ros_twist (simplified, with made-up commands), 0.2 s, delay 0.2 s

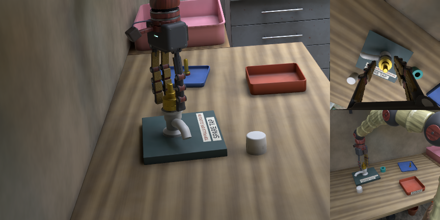R 690 462 107, 1 1 -100, 75 -66 0, 59. Camera 341 1535 559, 30 -87 -39, -95 -29 -9

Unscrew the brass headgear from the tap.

twist: {linear: {x: 0.000, y: 0.000, z: -0.004}, angular: {x: 0.00, y: 0.00, z: 0.00}}
gripper: {position: 0.019}
